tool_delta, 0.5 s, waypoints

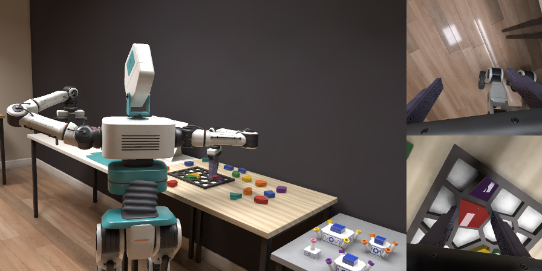R 91 623 2020, 0 100 0, -36 0 -93, 68. L -672 429 1852, 0 100 0, 87 0 50, 128. Base. Camera 656, 1 19 98, 100 -5 0

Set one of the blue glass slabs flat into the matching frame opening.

R512473466500499490500 L500500500 B500500500
